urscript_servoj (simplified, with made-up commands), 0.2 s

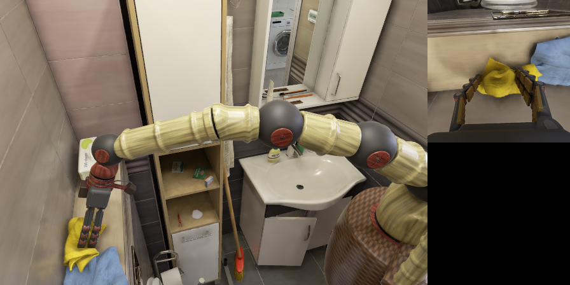R joints -44 62 3 42 15 52 -25, 661 692 484, 12 40 -91, -89 45 8, 87. Torso joints 379. Camera 52 775 1173, 57 -55 -60, -70 -72 0
servoj([-0.7718, 1.0798, 0.0517, 0.7312, 0.2558, 0.9070, -0.4335])
rq_move(87)
set_torso([0.379])

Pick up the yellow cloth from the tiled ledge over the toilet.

servoj([-0.7744, 1.0875, 0.0482, 0.7248, 0.2417, 0.9177, -0.4234])
rq_move(107)
